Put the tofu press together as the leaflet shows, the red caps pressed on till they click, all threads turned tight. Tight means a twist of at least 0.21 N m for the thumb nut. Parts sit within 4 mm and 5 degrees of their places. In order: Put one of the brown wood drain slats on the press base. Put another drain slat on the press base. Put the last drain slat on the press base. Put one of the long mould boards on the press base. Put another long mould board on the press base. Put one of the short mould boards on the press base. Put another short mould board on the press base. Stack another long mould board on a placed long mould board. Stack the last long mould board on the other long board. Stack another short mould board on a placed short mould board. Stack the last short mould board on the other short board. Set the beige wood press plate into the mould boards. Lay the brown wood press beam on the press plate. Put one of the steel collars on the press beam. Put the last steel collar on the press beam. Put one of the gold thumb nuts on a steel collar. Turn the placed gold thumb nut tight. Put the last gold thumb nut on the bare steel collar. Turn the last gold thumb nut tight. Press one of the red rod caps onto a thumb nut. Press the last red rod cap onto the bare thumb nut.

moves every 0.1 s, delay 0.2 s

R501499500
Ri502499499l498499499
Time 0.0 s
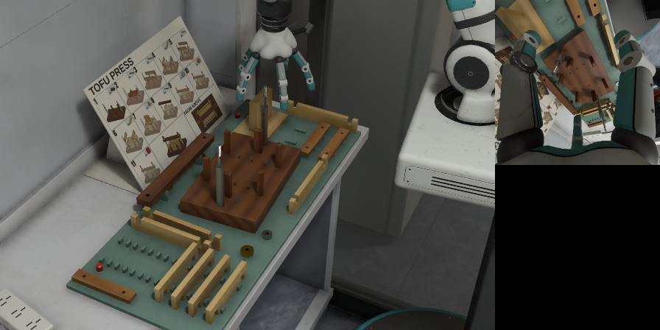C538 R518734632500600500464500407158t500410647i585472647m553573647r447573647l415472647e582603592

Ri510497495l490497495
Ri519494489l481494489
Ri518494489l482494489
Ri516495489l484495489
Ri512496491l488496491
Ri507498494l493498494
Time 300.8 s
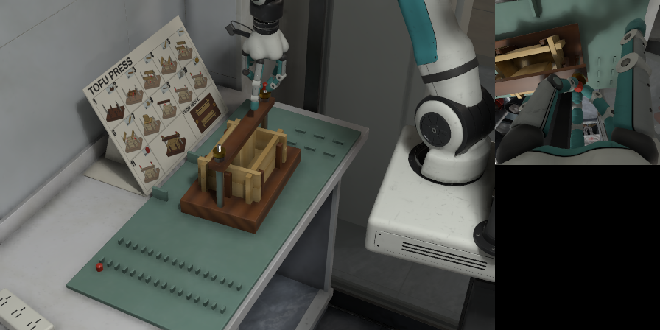C538 R514741643500600502600500503008t500489646i598468641m508511647r493509646l410471645e569622579

R501505500
hold
R501502500
R501499500
R501498500
R501497500
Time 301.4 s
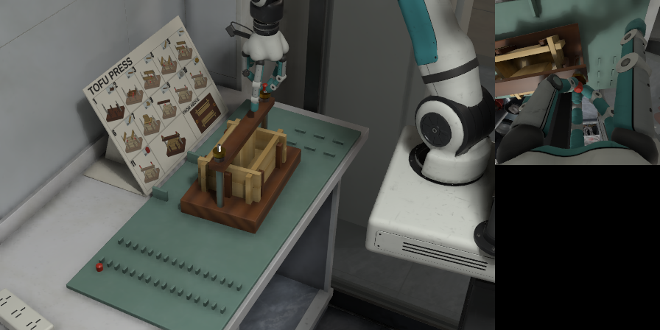C538 R514741643500600502600500503008t500489646i598468641m508511646r493509646l410471645e569622578

R501497500
hold
hold
R501498500500501500500t500510494i501500499m493490494r507494495
Rt500501500i501500500m500499500r501500500
Rt500499500m500501500r500501500
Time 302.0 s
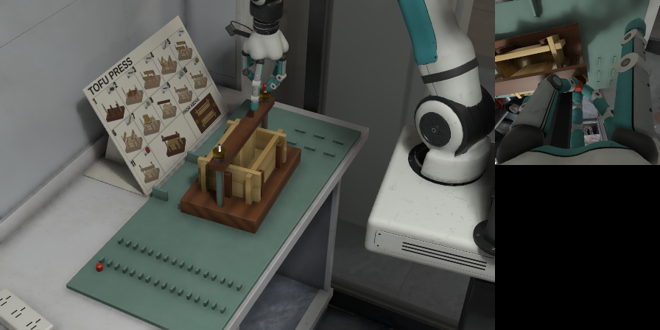C538 R514741643500600501600500503009t500488646i598468641m508511647r493510646l410471645e569622578

R501498500
Rt500500499m500500499r500500499
R501497500t500499499i499500501m501500499r500500499
R501487500t500495499i500500501m503504499r497504499l498499499
R499475497500498500500t500493499i507497495m504505499r496506499l488496493
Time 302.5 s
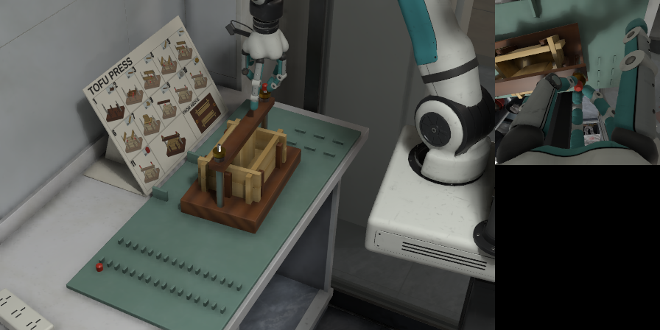C538 R514740643500600501600500502014t500486647i599468641m509513647r492512646l410471645e569621578

R490467486502493500500t500495500m502503500r497505500l484495490
R479466474503487501500i511496491r498503501l484495489
R469479463503482500500l488496491
R464495456504478500500i507498494l491497493
R462505454505477500500i504499497
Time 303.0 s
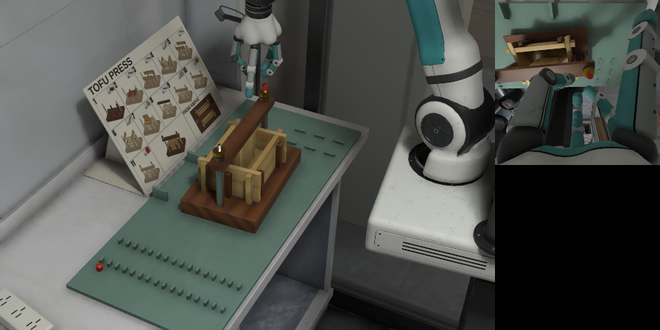C538 R505726633499600505598500521025t500480646i607465634m512517647r488517646l393466634e572617569

R462507455505477500500i504499496l497499497
R462509455504477499500
R463510455504477499500
R463510455505477499500l497499497
R463509455505477498500
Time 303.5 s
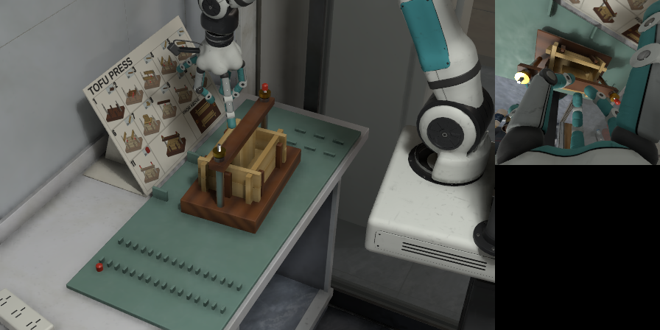C538 R483731609497599514579494561025t500480646i612464630m512516647r488517646l390464632e564618561

R462509455505478498500
R463510455505478498500
R463509455505477497500l498499498
R463509456505477497500
R463510456506478497500
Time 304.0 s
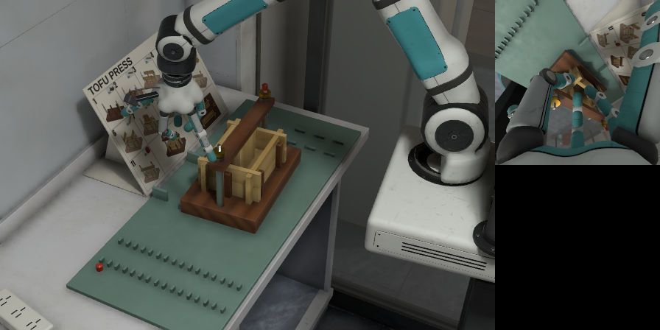C538 R461736584495597523546482587025t500480646i613464629m512516647r488517646l388464630e551623553

R463510456506478496500l500500499
R463509456506478495500
R463511456506479495500
R465518458505479496500l497499497
R468526462505481496500l496499496
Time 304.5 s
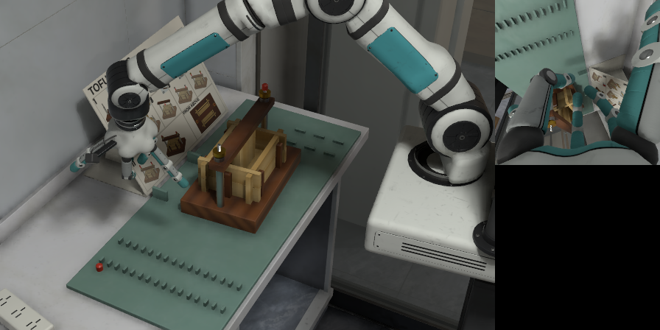C538 R440742559493595531504469595025t500480646i613464629m512516647r488517646l390464632e535636542

R475538470504485496500l496499496
R482548477503489497500l496499496
R489553487502493499500
R495553494501496500500
R499548498
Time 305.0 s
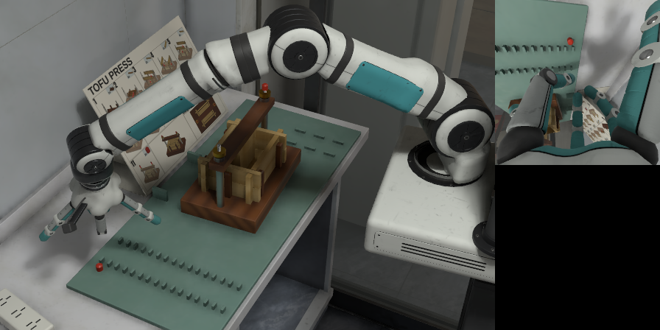C538 R426765544491593536478463590025t500480646i613464629m512516647r488517646l389464631e521657534

R501540500
R502528501
R502518501
R502509501
hold
